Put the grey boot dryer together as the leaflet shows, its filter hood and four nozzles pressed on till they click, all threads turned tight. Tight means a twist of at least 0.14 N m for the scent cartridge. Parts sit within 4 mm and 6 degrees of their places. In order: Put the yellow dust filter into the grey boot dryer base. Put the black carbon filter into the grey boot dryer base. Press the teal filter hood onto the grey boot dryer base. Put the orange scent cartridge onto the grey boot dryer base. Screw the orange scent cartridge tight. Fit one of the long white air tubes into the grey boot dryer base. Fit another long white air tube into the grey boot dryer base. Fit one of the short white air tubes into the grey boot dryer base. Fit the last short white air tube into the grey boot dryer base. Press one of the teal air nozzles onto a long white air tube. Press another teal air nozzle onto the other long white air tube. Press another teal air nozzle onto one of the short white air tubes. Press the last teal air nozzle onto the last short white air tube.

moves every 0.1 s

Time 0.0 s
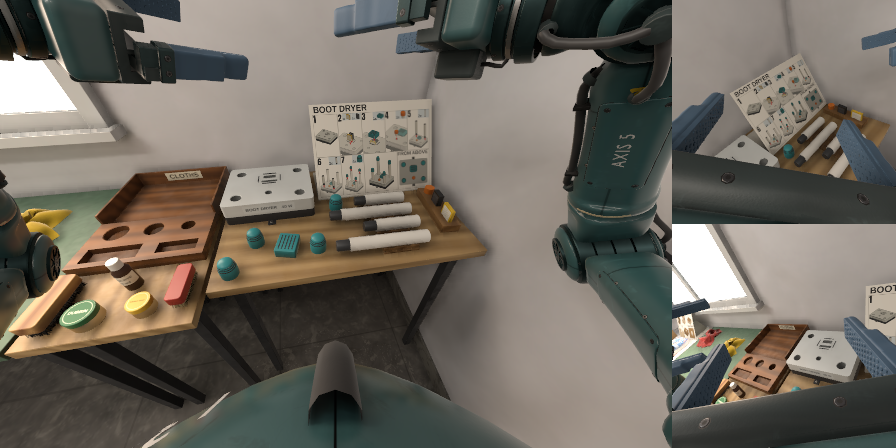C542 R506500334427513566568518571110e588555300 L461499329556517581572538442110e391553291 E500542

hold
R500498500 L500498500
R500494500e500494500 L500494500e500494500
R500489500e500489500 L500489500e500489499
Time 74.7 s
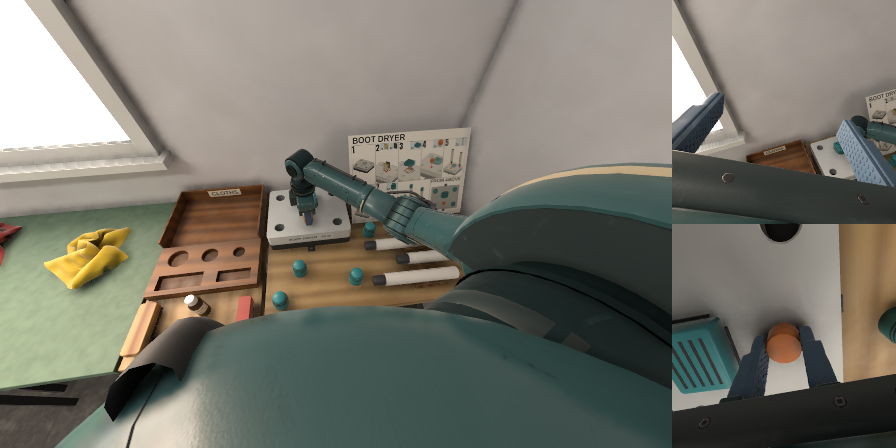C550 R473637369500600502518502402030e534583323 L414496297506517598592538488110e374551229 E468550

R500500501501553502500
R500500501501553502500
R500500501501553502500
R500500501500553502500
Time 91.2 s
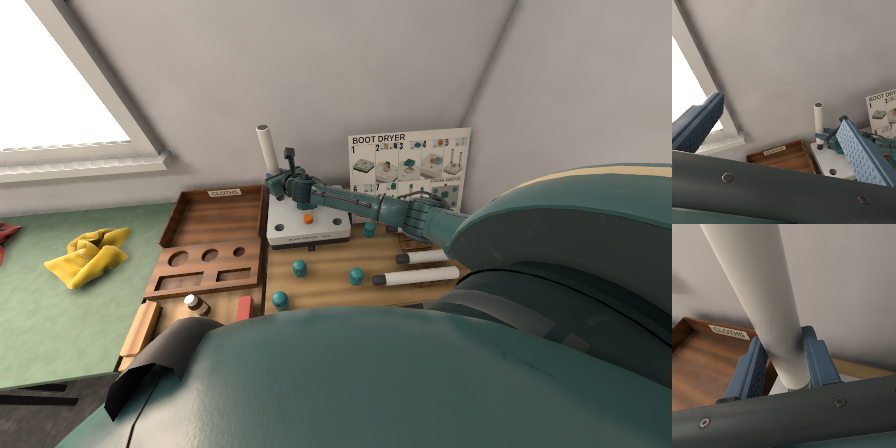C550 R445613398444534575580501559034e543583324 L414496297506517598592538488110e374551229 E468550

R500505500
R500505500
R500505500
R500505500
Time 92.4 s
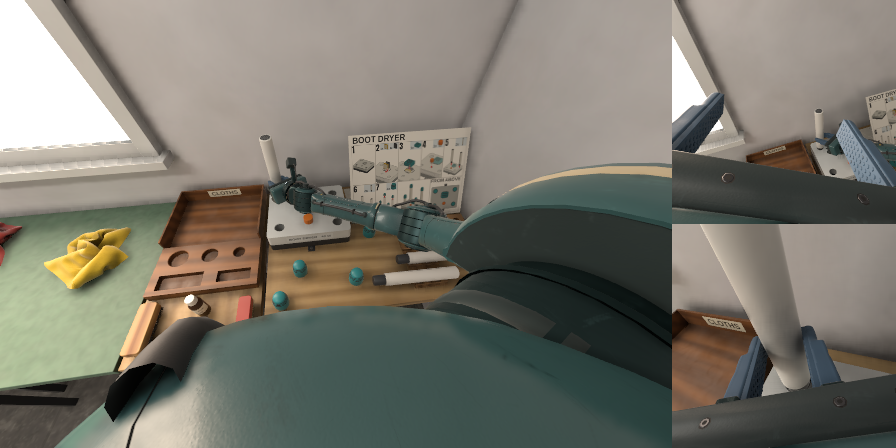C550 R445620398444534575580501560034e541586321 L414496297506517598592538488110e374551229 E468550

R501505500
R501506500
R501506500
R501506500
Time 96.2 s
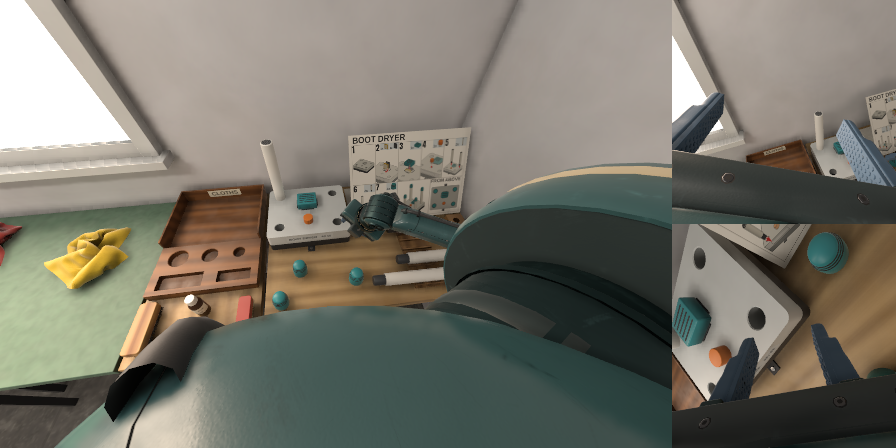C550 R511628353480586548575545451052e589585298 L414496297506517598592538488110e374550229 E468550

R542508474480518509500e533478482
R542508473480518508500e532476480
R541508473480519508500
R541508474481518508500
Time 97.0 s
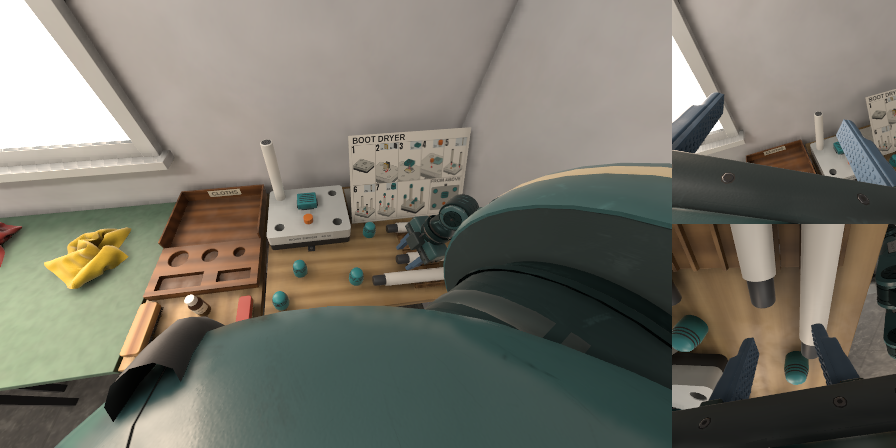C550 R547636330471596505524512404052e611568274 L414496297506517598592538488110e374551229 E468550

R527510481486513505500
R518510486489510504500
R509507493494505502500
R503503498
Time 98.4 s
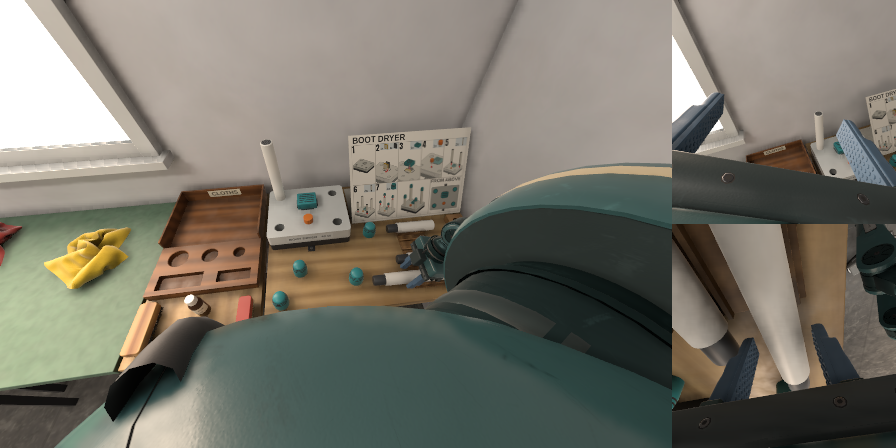C550 R548650324467594497510500401052e609573269 L414496297506517598592538488110e374551229 E468550

R498507500
hold
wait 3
R500500500500500500473
hold
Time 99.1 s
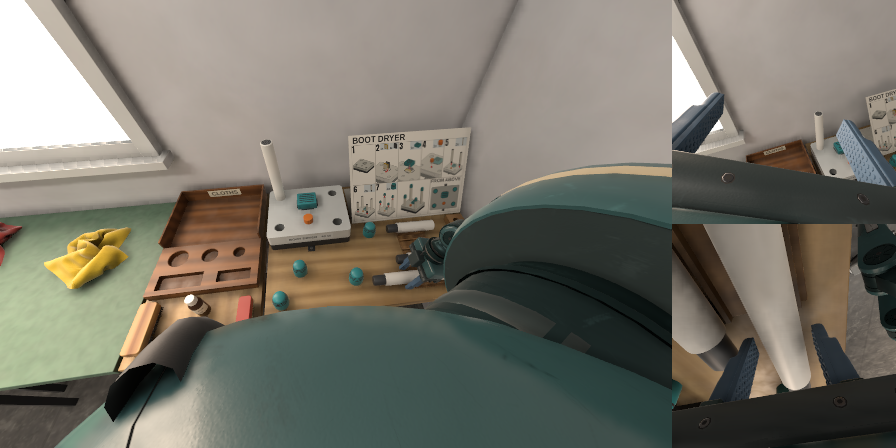C550 R548651324467594497510500401052e608574269 L414496297506517598592538488110e374551229 E468550

hold
hold
hold
hold
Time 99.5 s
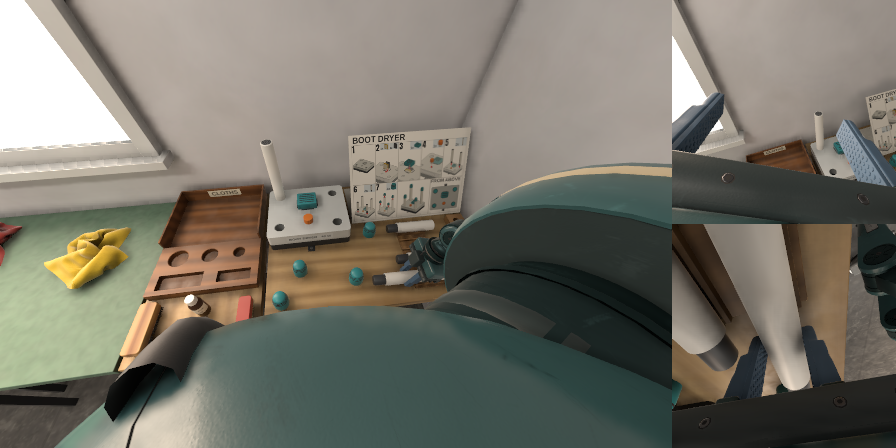C550 R548651324467594497510500401034e608574269 L414496297506517598592538488110e374551229 E468550

R500498500
R499487501501499500500
R498475505503497498500
R496468516508493492500
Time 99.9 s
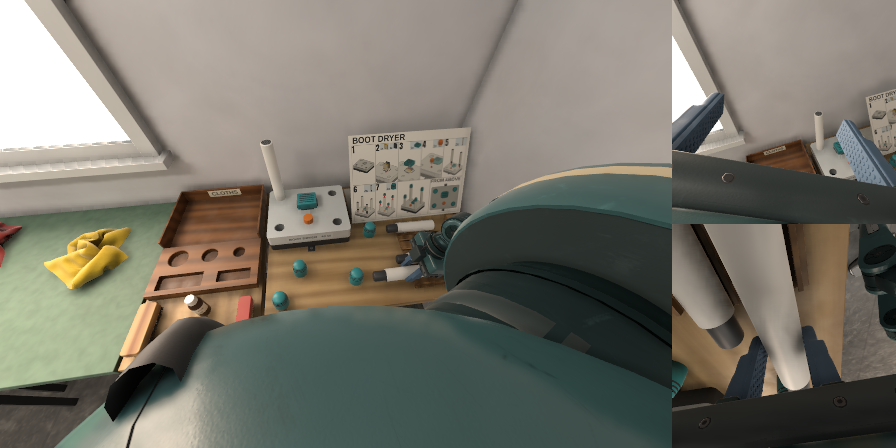C550 R547644326469595499514503401034e610572270 L414496297506517598592538488110e374551229 E468550

R492465528513488487500
R487466535516485485500
R483469537517485484500e492491547
R480472538517485485500e486495547
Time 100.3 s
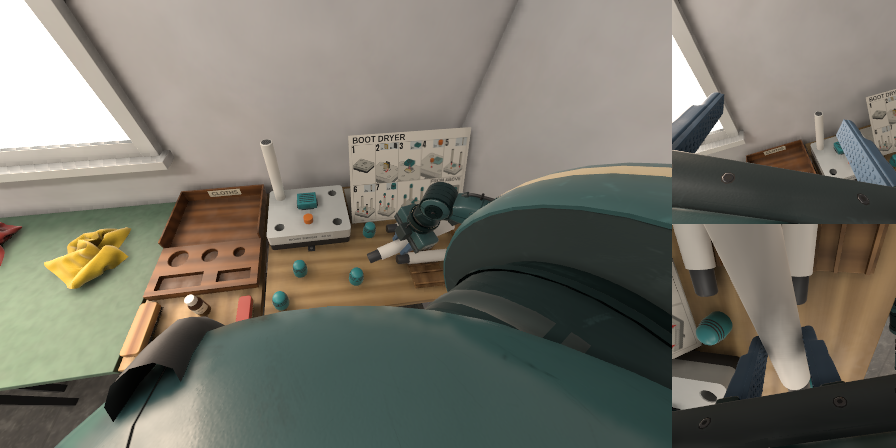C550 R541629341490598519538521410034e609566287 L414496297506517598592538488110e374550229 E468550

R479474539516486485500e480502543
R478476540516486485500e473517533
R475477541517485485500e467524528
R472478541518485485500e465522527
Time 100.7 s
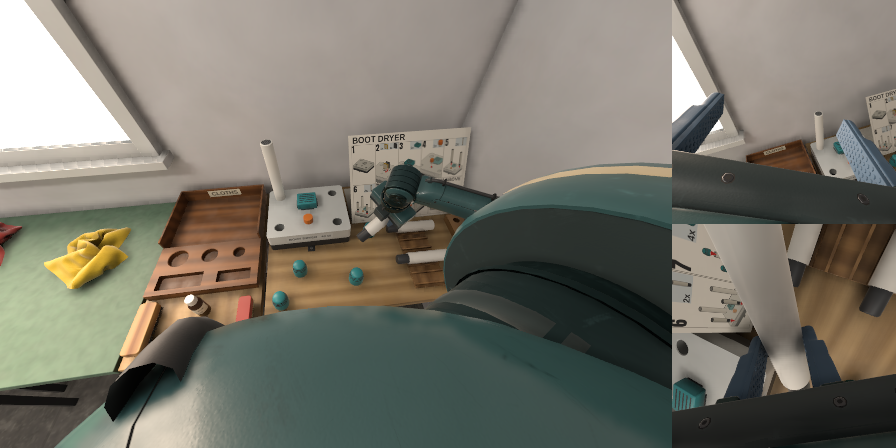C550 R530619359506590542563529428034e598572303 L414496297506517598592538488110e374550229 E468550

R471479541518485485500
R469481541517485484500
R468482542517485484500
R468484541518485485500e465512516
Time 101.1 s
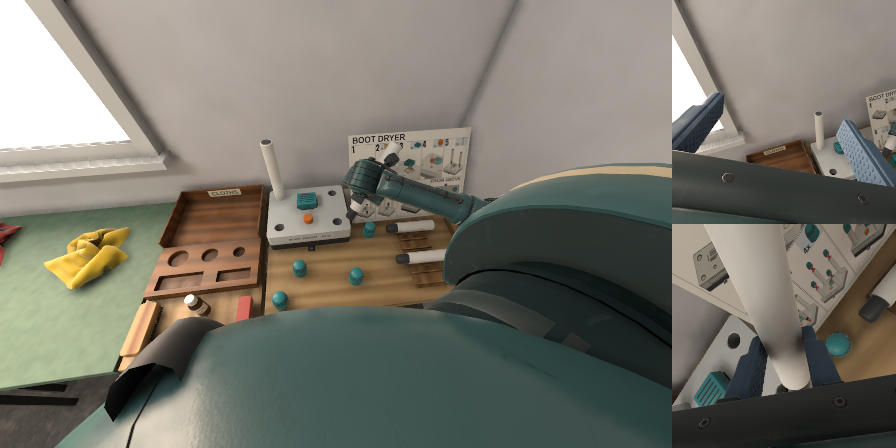C550 R517611377514573566584527453034e581578314 L414496297506517598592538488110e374550229 E468550

R467486541518485485500e468510513
R465489541517485485500
R465492540517484485500
R466498537516485485500
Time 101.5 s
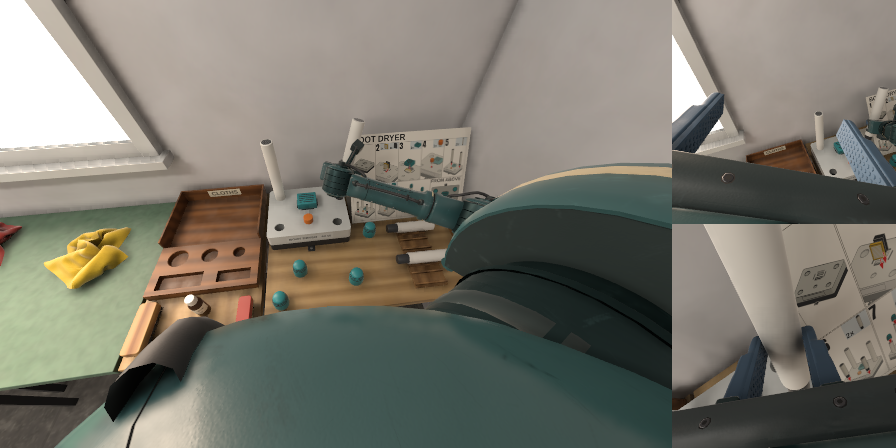C550 R501607395511550586597513480034e567581320 L414496297506517598592538488110e374550229 E468550

R468503534515486486500
R476510525512488489500
R486515514509491493500
R494511506505495497500
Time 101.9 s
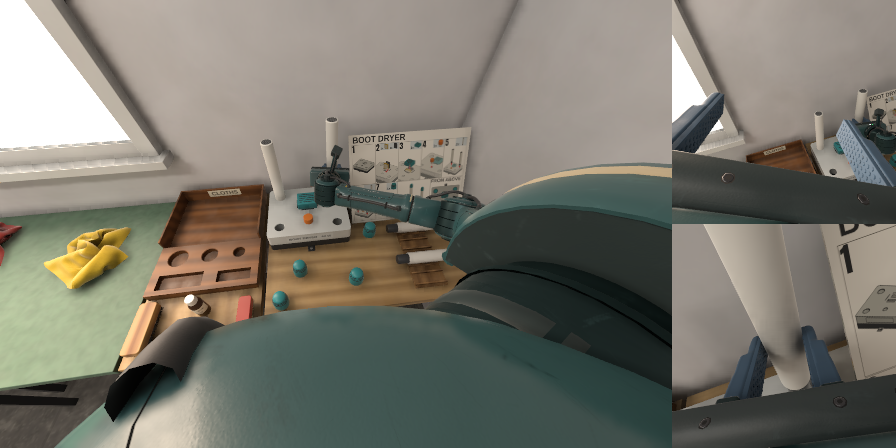C550 R492611405504534594600500496034e559582323 L414496297506517598592538488110e374550229 E468550

R499505501501498499500
R500502500
hold
hold
R501501499
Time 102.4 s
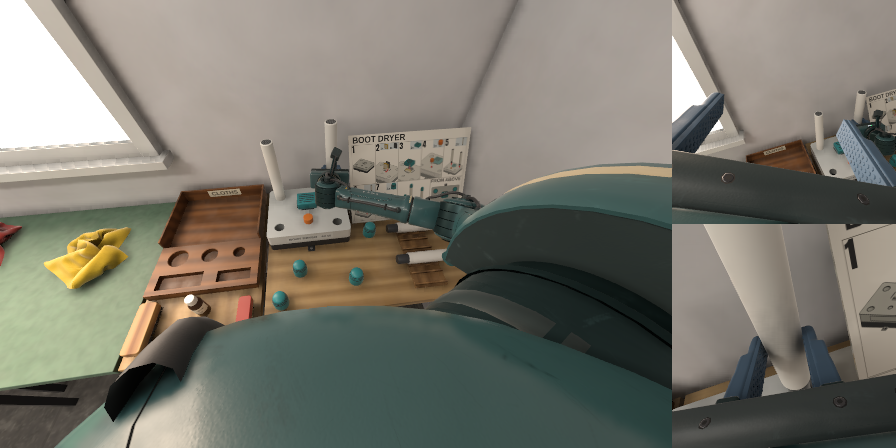C550 R492611405503534594600500497034e559582322 L414496297506517598592538488110e374550229 E468550

R501502498
R501503499
R500505500
R500506500
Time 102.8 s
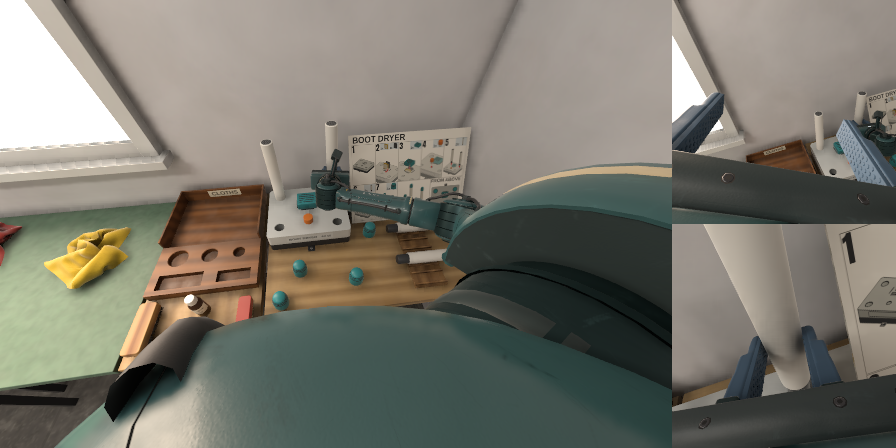C550 R492613404503534594600500497034e559582322 L414496297506517598592538488110e374550229 E468550

R500506500
R500505500
R500505500
R500506500
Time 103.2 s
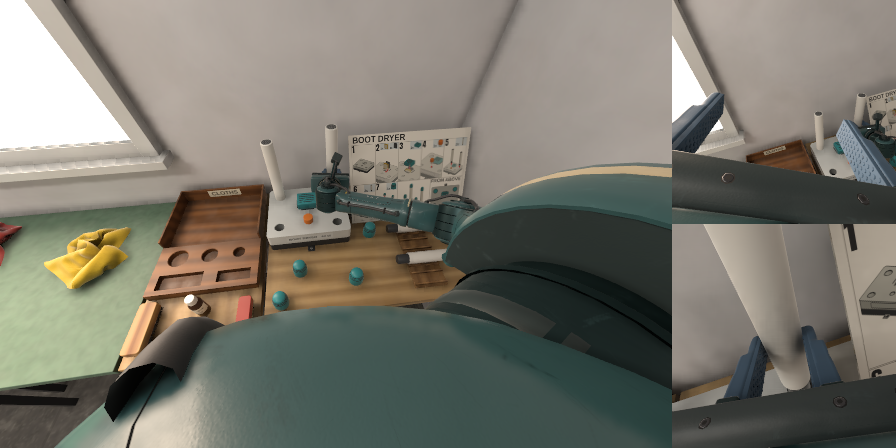C550 R492615404503534594600500497034e558583321 L414496297506517598592538488110e374550229 E468550

R500506500
R500506499
R500505499
R500506499500500499500
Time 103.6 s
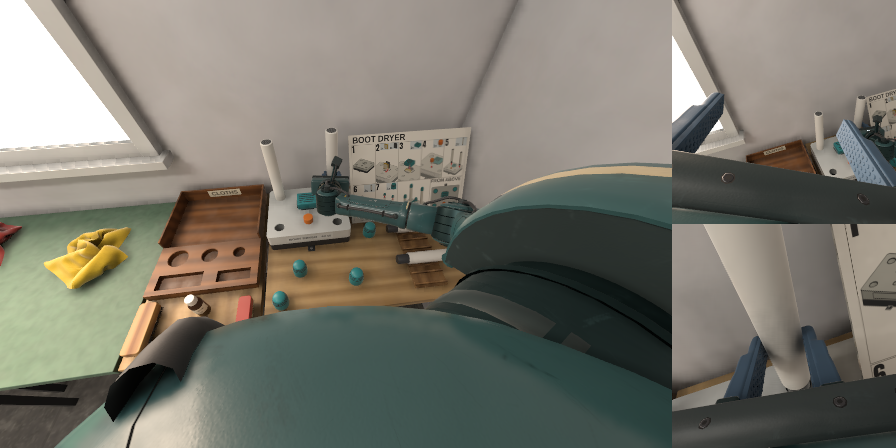C550 R492618404503533594600500497034e558584321 L414496297506517598592538488110e374550229 E468550

R500506499
R500506500
R501506500
R501505500
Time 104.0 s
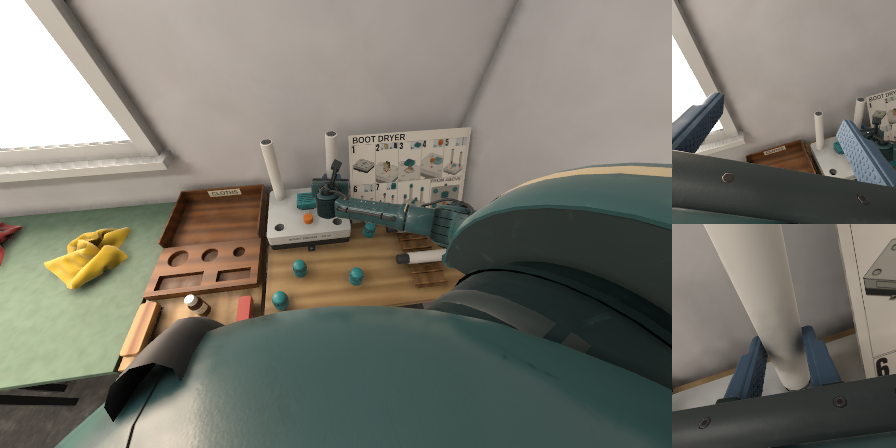C550 R492620404503533594600500497034e557585320 L414496297506517598592538488110e374550229 E468550

R501505499
R500506499
R500506500
R501505500
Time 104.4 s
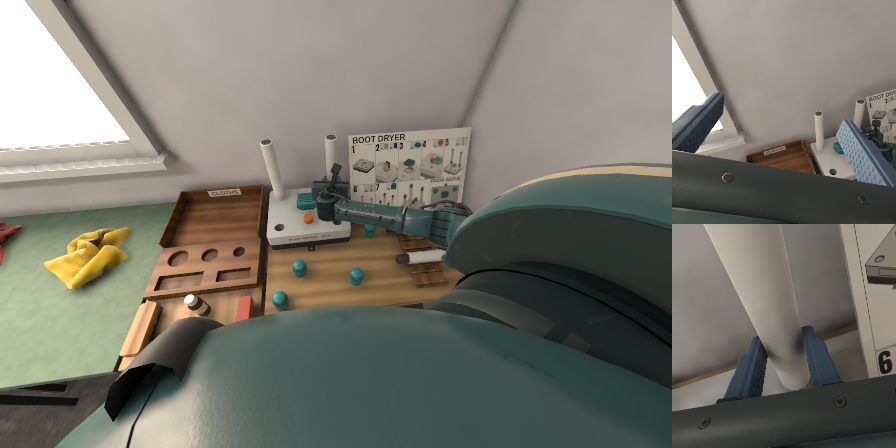C550 R492623404503533594600499497034e556585320 L414496297506517598592538488110e374550229 E468550

R501503499
hold
hold
R500500500500500500500
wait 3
R500500500500500500518
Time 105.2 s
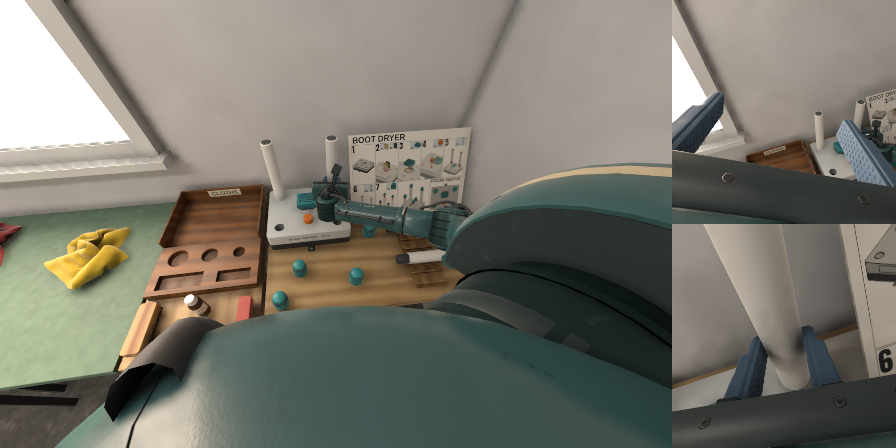C550 R492623404503532595600500497034e556586320 L414496297506517598592538488110e374550229 E468550

hold
hold
hold
hold
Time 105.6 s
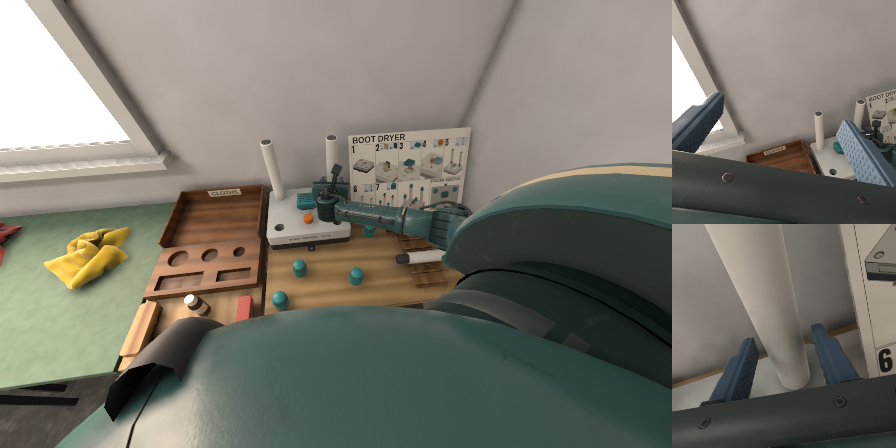C550 R492623404503532595600500497052e556586320 L414496297506517598592538488110e374550229 E468550

hold
R500499496
R500496484499500500500
R503494474497502501500
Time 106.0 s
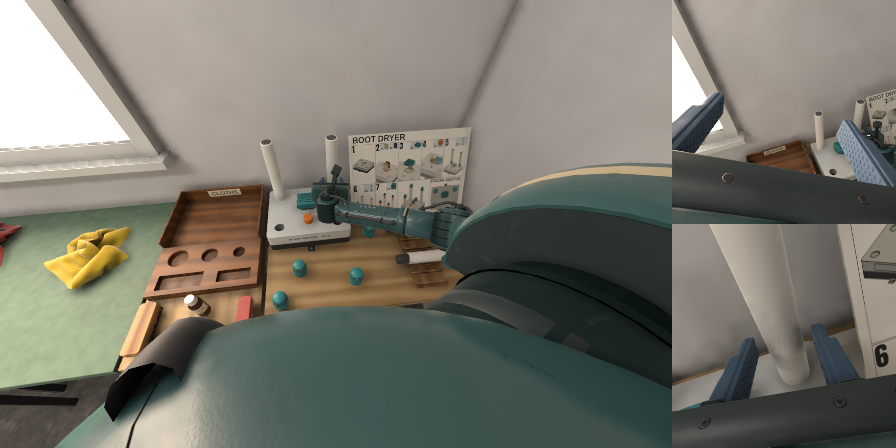C550 R492622401503533594600500497052e558586319 L414496297506517598592538488110e374550229 E468550

R512494470492506506500
R521498473488510511500
R531502480485512515500
R536506485483513516500
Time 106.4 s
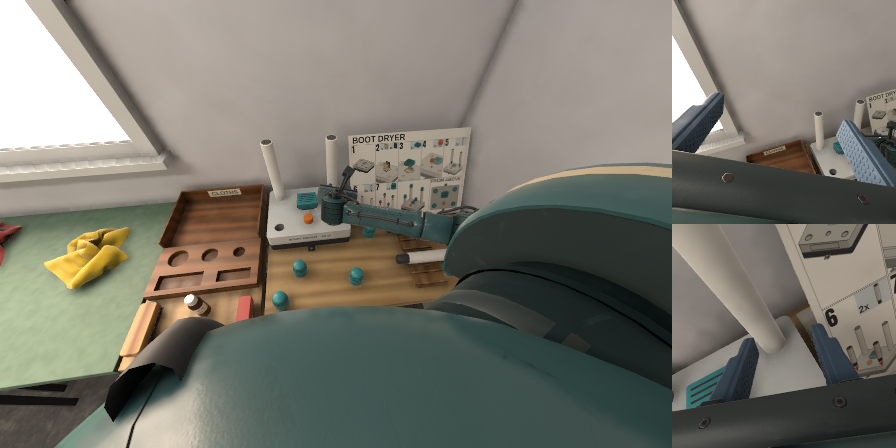C550 R499621391508546588598510486052e567586316 L414496297506517598592538488110e374550229 E468550

R538508488482513516500
R538508489482513516500
R538508490483514516500
R537508491483514516500
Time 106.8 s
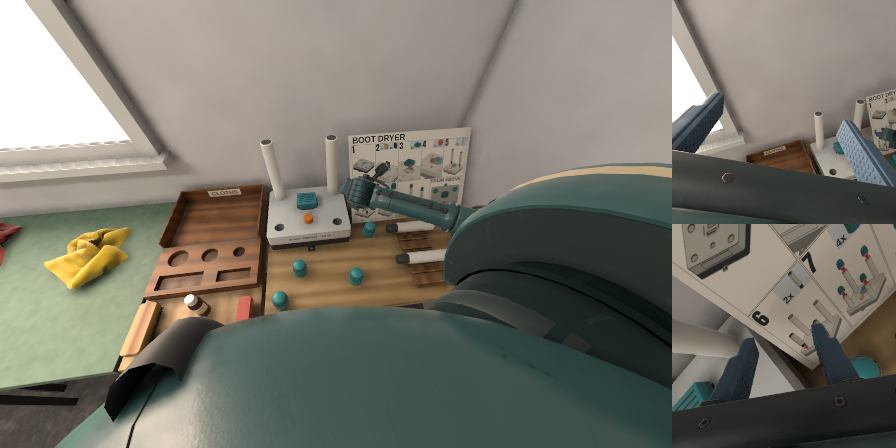C550 R518625385509573568586528458052e580581313 L414496297506517598592538488110e374550229 E468550

R537508491482513516500
R536508491482512516500
R536509492483513515500
R536509492483513515500
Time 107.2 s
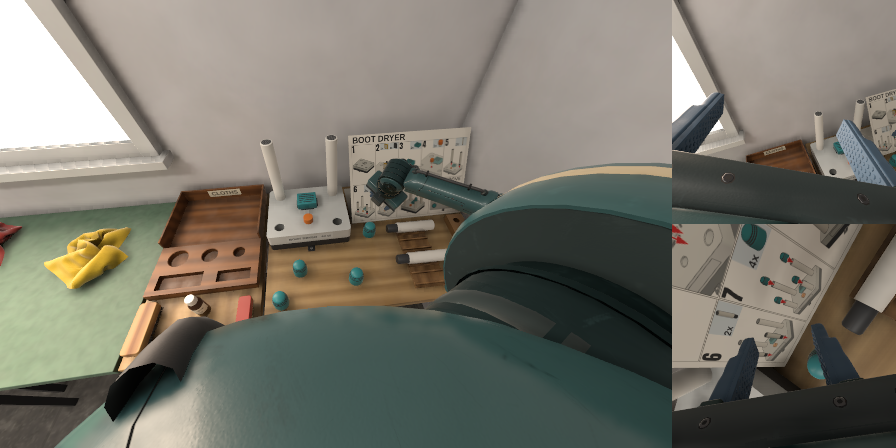C550 R534629381501589545568533434052e592572309 L414496297506517598592538488110e374550229 E468550

R535508492482513516500
R534508493482513516500
R534508493482513516500
R534508493482513516500
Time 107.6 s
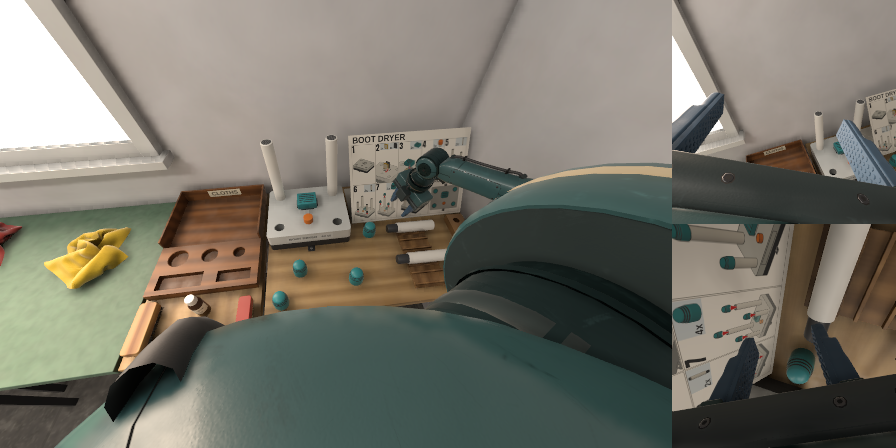C550 R550632378485597521545526414052e601563306 L414496297506517598592538488110e374550229 E468550

R534508494483513516500
R533509494483513516500
R530509495484512515500
R525509495486510513500
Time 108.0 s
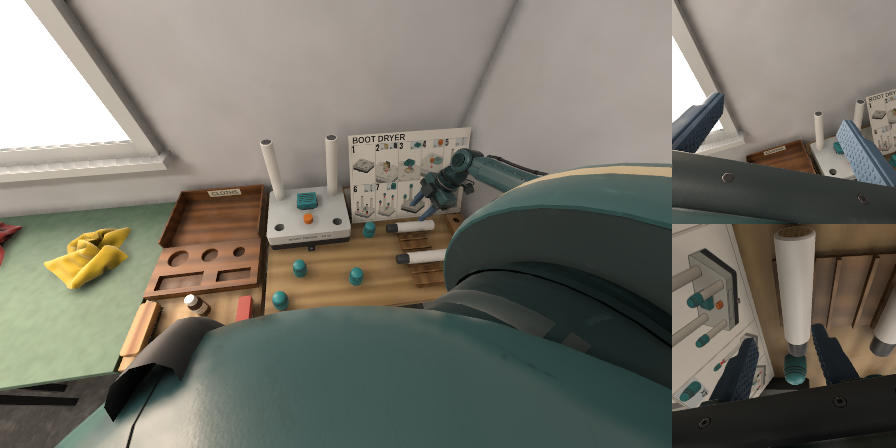C550 R565636375464593502522510403052e602564304 L414496297506517598592538488110e374550229 E468550

R518510496489508510500
R511509497492506507500
hold
R501501500
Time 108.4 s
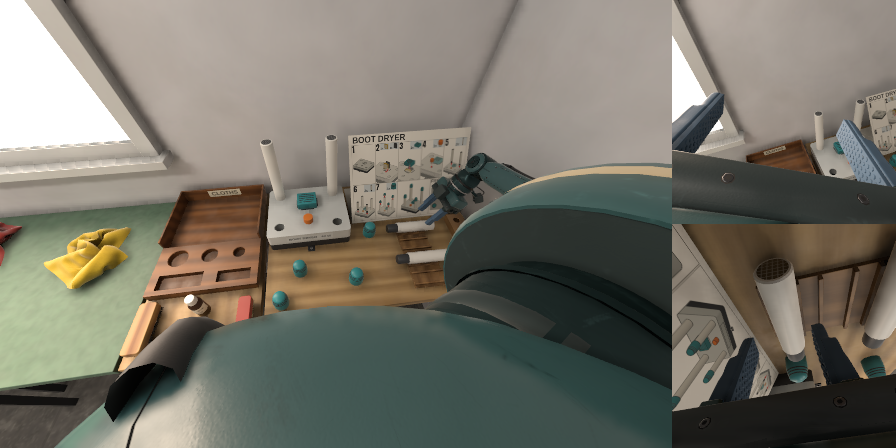C550 R570639374453588494513500401052e598568305 L414496297506517598592538488110e374550229 E468550

hold
hold
R495508499500501500500
R490516497
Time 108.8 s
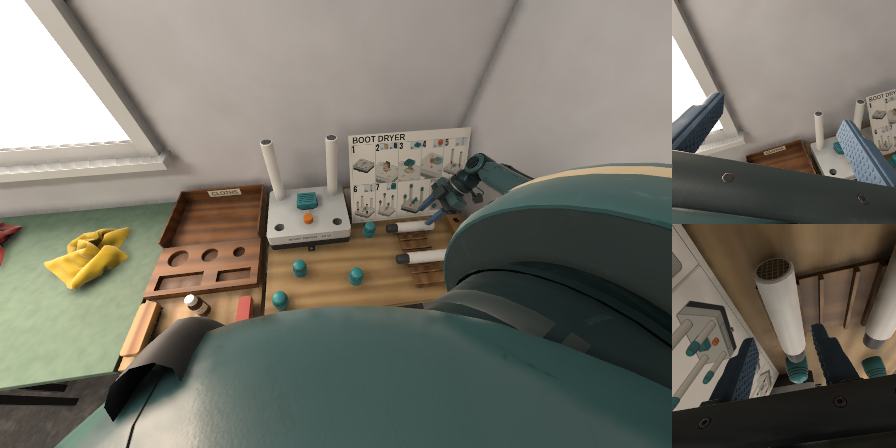C550 R569641374453588494512500401052e598569305 L414496297506517598592538488110e374550229 E468550

R487521497499501499500
R487521498
R489519498500501500500
R493514499
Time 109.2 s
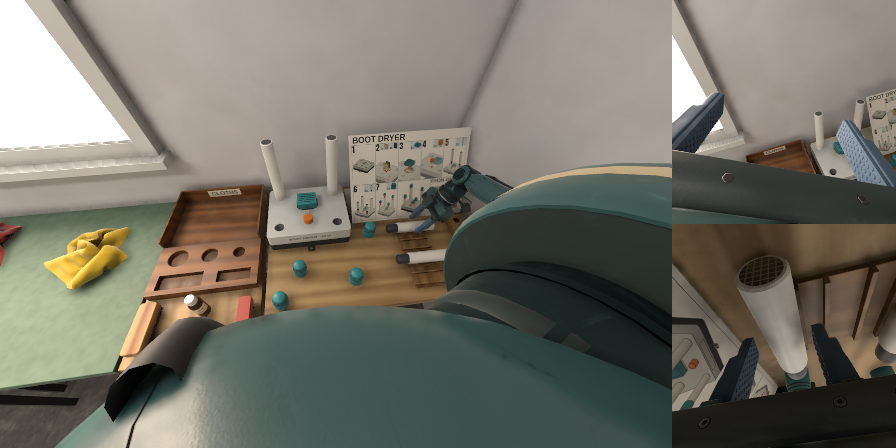C550 R564649373454588494511499401052e594574305 L414496297506517598592538488110e374550229 E468550

R497507499
R499502500
hold
hold
R500500500500500500473
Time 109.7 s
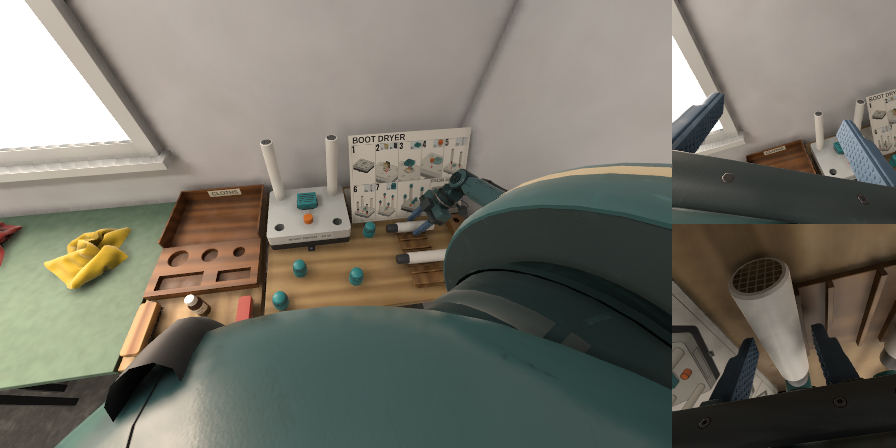C550 R563651372454588495511500401052e593575306 L414496297506517598592538488110e374550229 E468550

hold
hold
hold
hold
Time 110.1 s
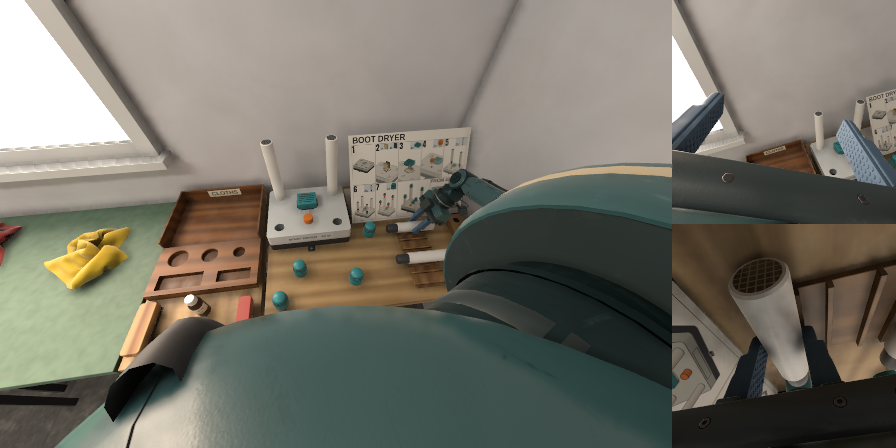C550 R563651372454588495511500401034e593575306 L414496297506517598592538488110e374550229 E468550

hold
R500497500
R500486500501499500500
R498473501504496499500
R491464500510490496500
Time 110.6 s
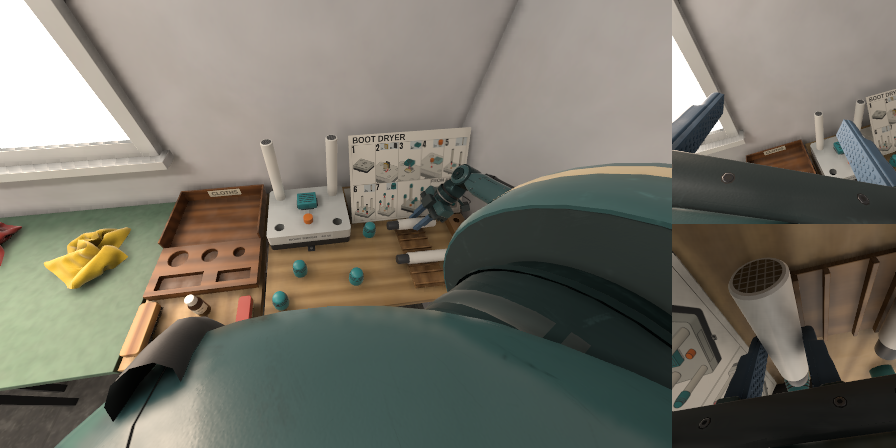C550 R563645373454589496514502401034e597572304 L414496297506517598592538488110e374550229 E468550

R482461499516485494500
R471464498518482493500
R462468497519481493500
R458473497520480493500
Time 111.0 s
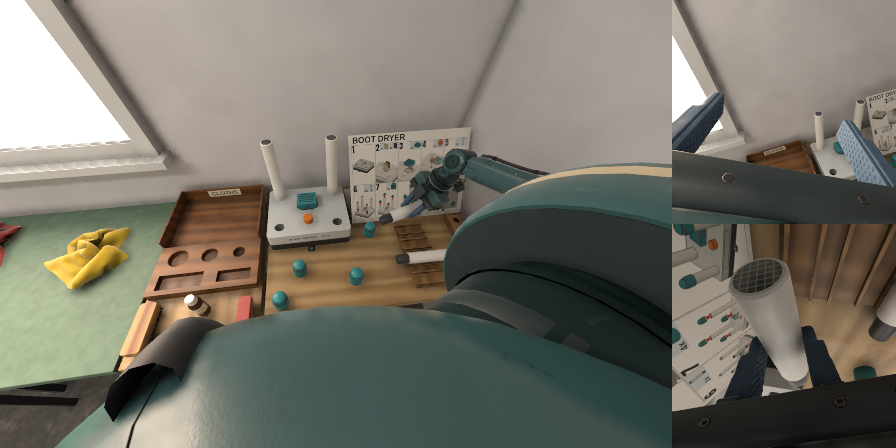C550 R551630372464593510539525411034e605561302 L414496297506517598592538488110e374550229 E468550

R456476496520480494500
R455479496519481494500
R454482497519482493500
R453484497520481493500
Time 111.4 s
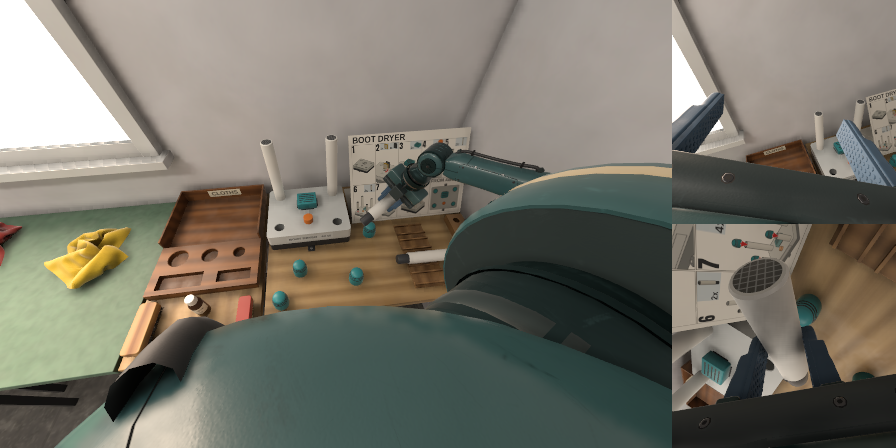C550 R531620371468591528566542438034e603560305 L414496297506517598592538488110e374550229 E468550

R453485497520481493500
R453486496519481493500
R452487496519482493500
R451488497520482493500e472529508
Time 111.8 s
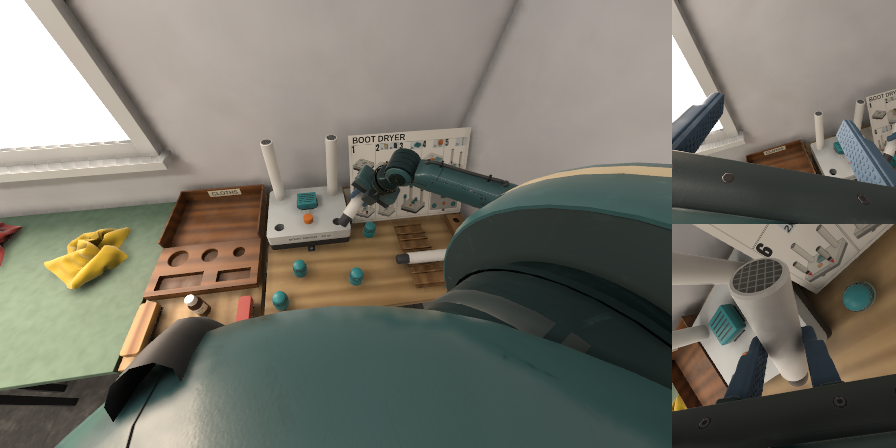C550 R510614369467583545584547474034e595570309 L414496297506517598592538488110e374550229 E468550

R450489497520481493500e471527508
R450490496520481493500e470523508
R450492495520481493500
R450493495520481493500
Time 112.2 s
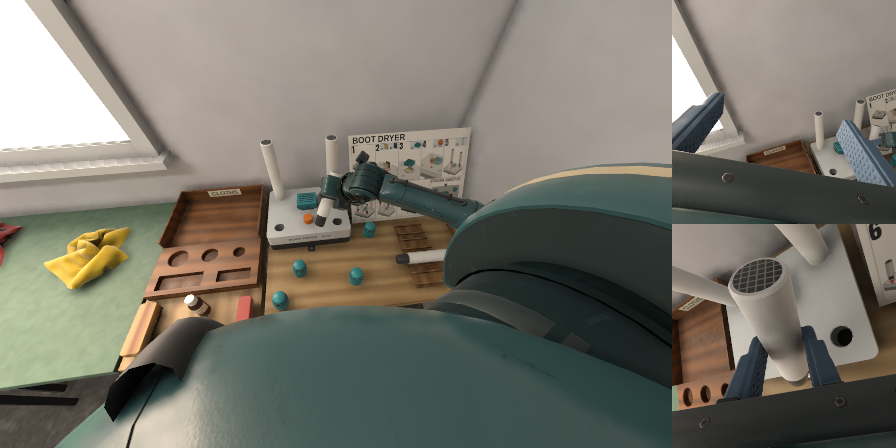C550 R487609367460571558591539514034e581580313 L414496297506517598592538488110e374550229 E468550

R450494495519481493500
R449496495519481493500
R449499494519481494500
R452503494519482494500
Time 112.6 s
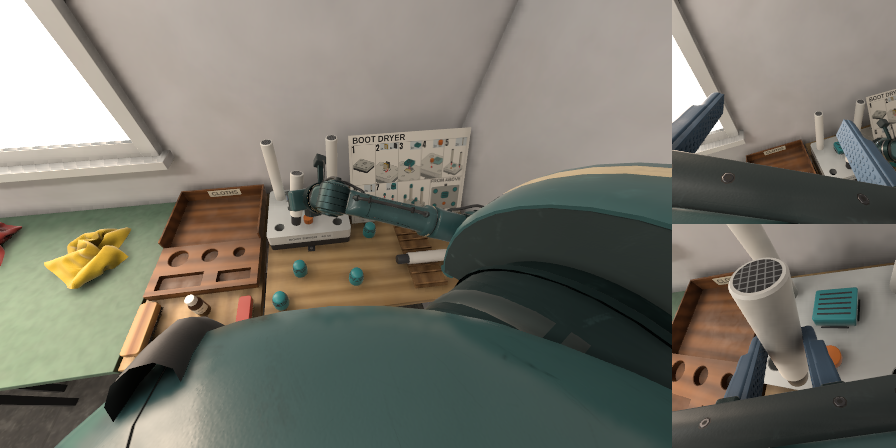C550 R465608365449558564585520549034e566585316 L414496297506517598592538488110e374550229 E468550

R457506494517484494500
R468510496514487495500
R481513498510490497500
R492510499505495499500
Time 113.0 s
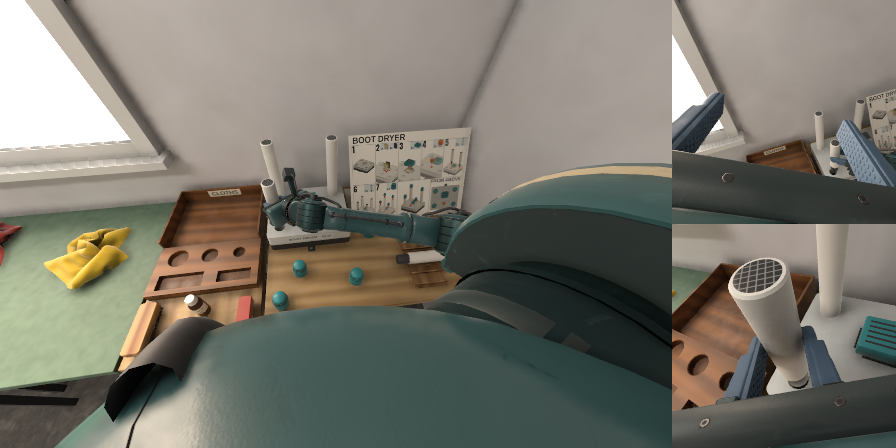C550 R450611363440547564573501568034e558588317 L414496297506517598592538488110e374550229 E468550

hold
hold
hold
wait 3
R500499501
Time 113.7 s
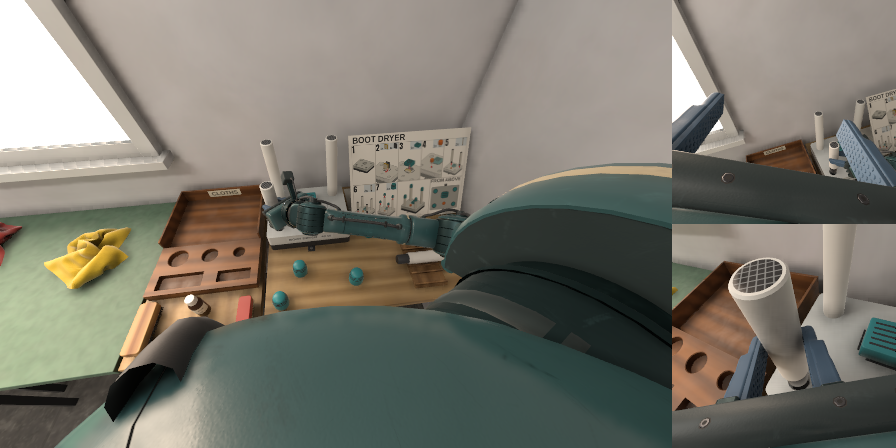C550 R449612363439547564573500569034e558588317 L414496297506517598592538488110e374551229 E468550

hold
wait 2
R500501500
R499504500500500499500
R499506500
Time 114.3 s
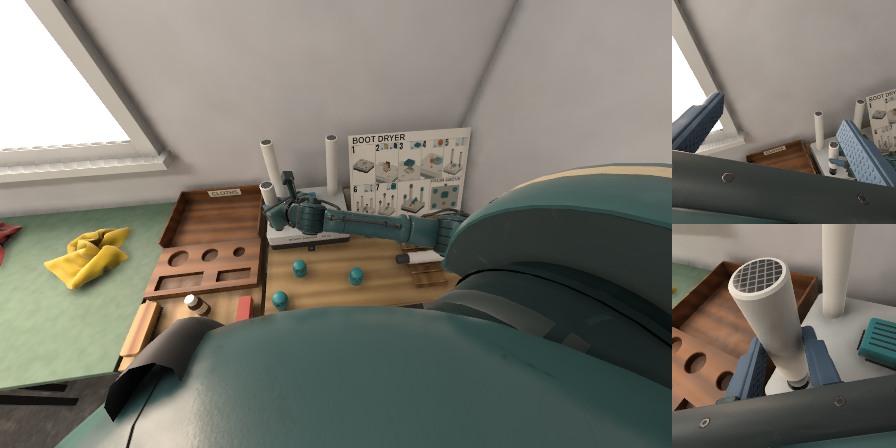C550 R449613363439547564573500569034e557588317 L414496297506517598592538488110e374551229 E468550

R499505500
R500505499
R500506500
R500506500
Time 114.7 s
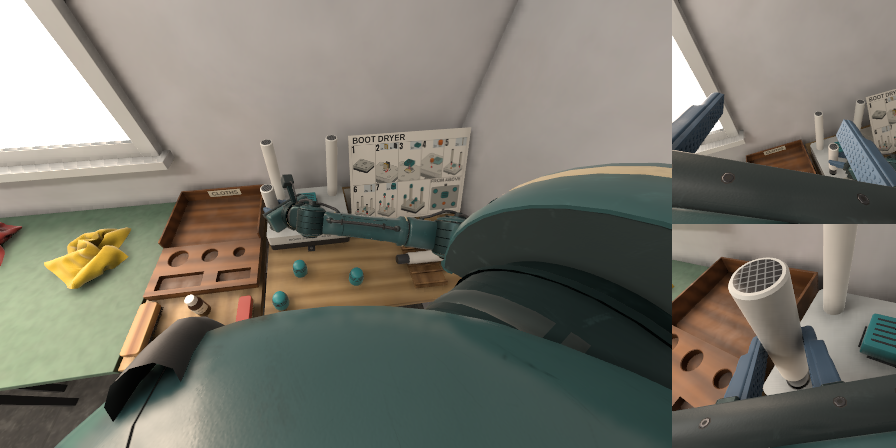C550 R449615363439547564573499569034e557589316 L414496297506517598592538488110e374551229 E468550

R500506500e500504496
R500506500e500504496
R500505500e500502498
R500505500e500501498
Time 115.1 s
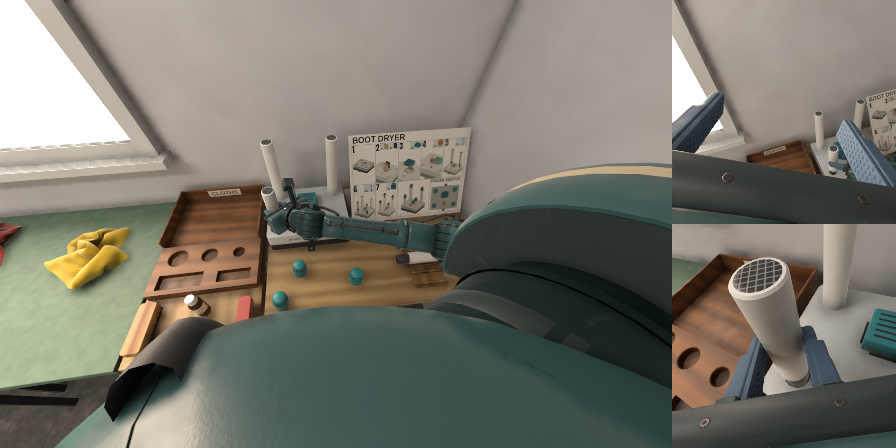C550 R449618363439547564573500569034e557590315 L414496297506517598592538488110e374550229 E468550

R500506500e500502498
R500505500e500502498
R500505500e500502498
R500505500e500502498
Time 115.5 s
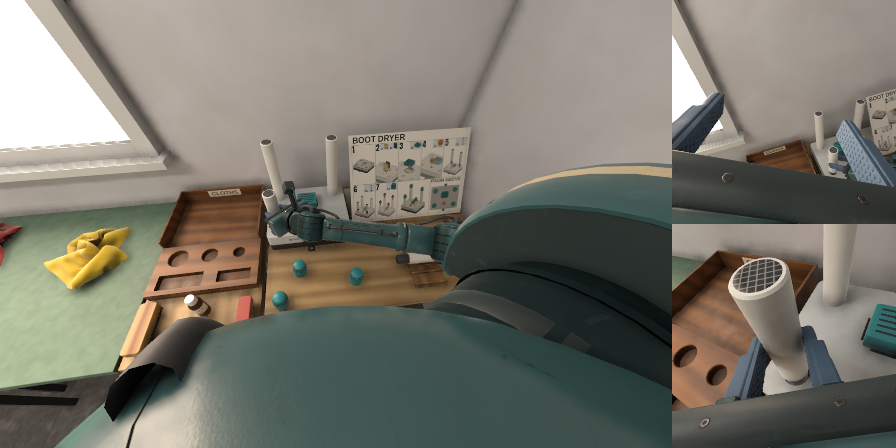C550 R449620363440547564573499569034e557591314 L414496297506517598592538488110e374550229 E468550

R500506500e500502498
R500506500e500501498
R500505500e500501498
R500505500e500502498
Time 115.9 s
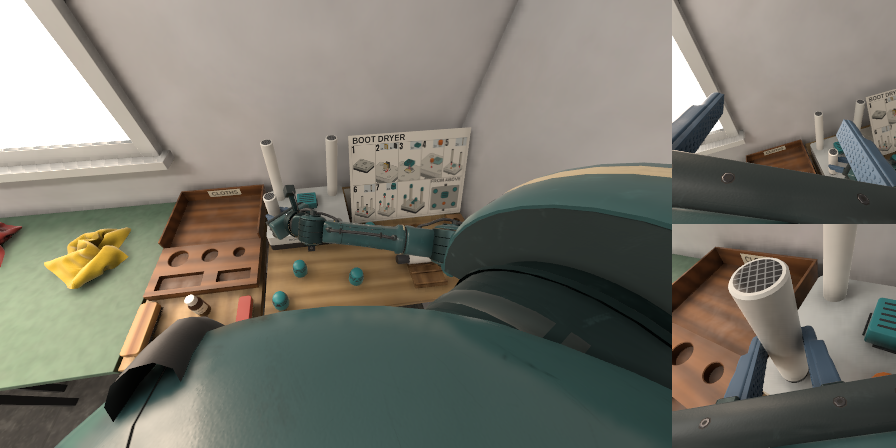C550 R449623363439547564573500569034e556592313 L414496298506517598592538488110e374551229 E468550

R500505500e500502498
R500506500e500502498
R500506500e500501498
Re500501499
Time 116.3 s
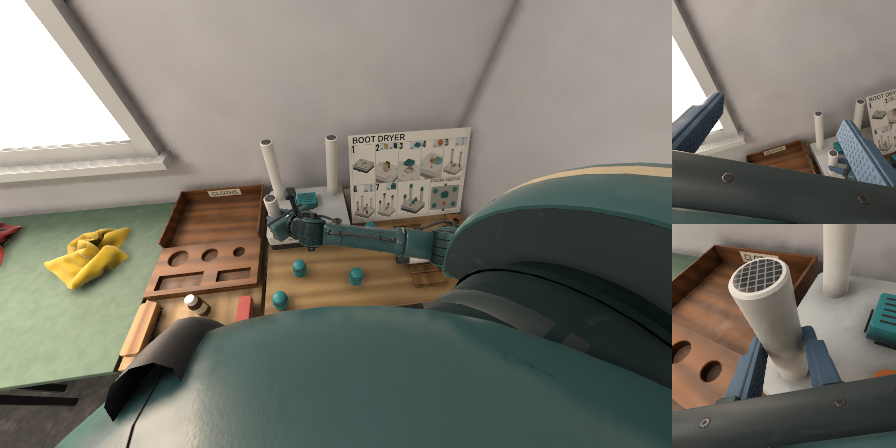C550 R449625363439547564573500569034e556592313 L414496297506517598592538488110e374550229 E468550

hold
hold
hold
R500500500500500500500
hold
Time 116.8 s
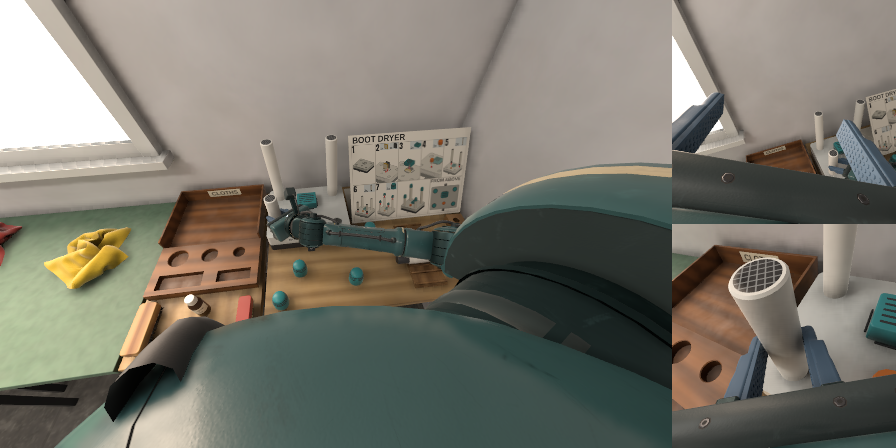C550 R449624363439547564573499569034e556592313 L414496297506517598592538488110e374550229 E468550

hold
hold
R500500500500500500518
hold
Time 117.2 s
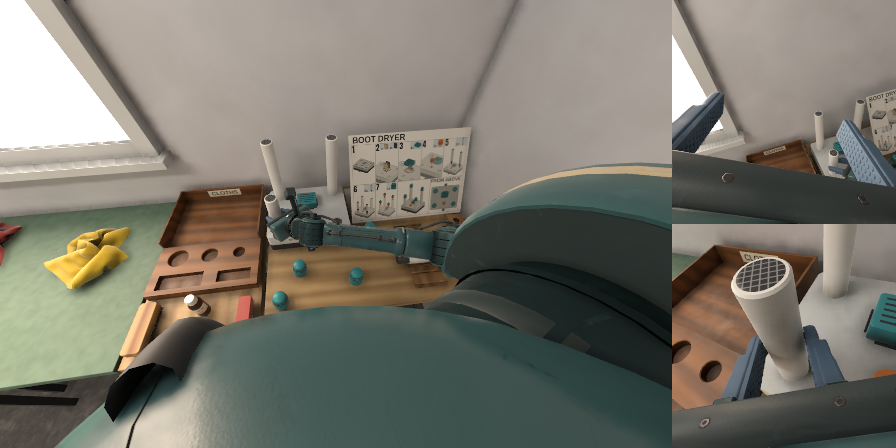C550 R449624363439547564573499569042e556592312 L414496297506517598592538488110e374550229 E468550

hold
hold
hold
R506497494499500500500
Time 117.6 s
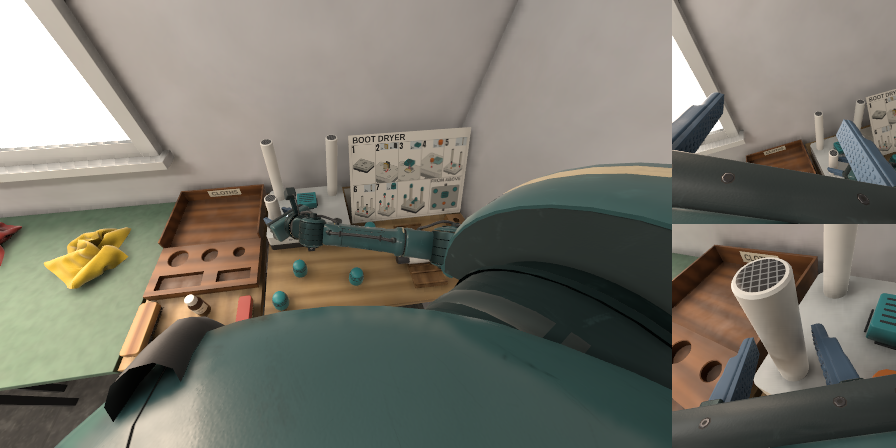C550 R449624362439547564573500569052e556592312 L414496297506517598592538488110e374550229 E468550

R515492485
R526490481495505501500
R536491482489512504500
R543496486485517506500
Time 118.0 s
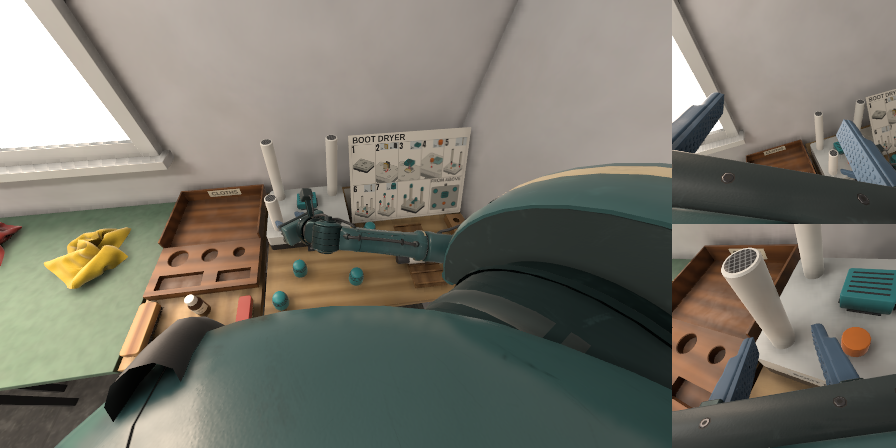C550 R462621355445552565580510559052e566591310 L414496297506517598592538488110e374550229 E468550

R547500491482519506500
R549503493481520507500
R549505494481521507500
R549506495482521506500e528491486
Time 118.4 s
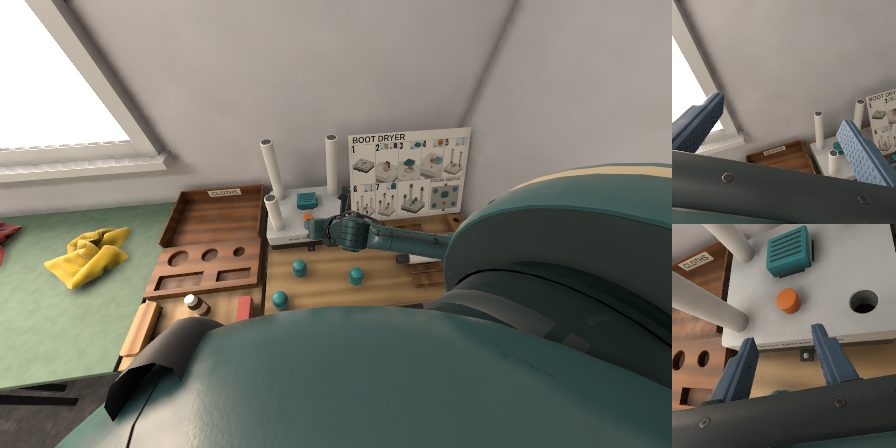C550 R484622352459566563591531526052e579588304 L414496297506517598592538488110e374550229 E468550

R549506495482521506500
R549507495481521507500
R549507496481521507500
R548507496481520507500
